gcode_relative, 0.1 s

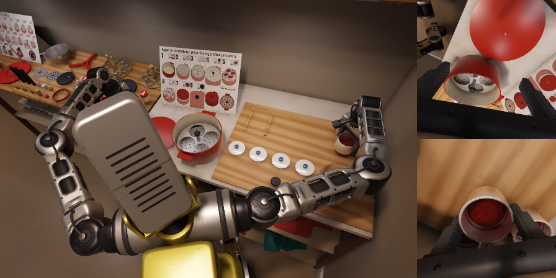R 343 -658 92, 0 0 -100, 97 24 0, 73. L 566 175 231, -6 -31 -95, 98 -18 0, 110. Base. Camera -163 -129 964, 59 2 -81, -12 -99 -12

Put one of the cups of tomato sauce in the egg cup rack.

T1 G91 G1 X1.9 Y10.6 Z19.8 A0.2 B0.0 C1.7 S63.1
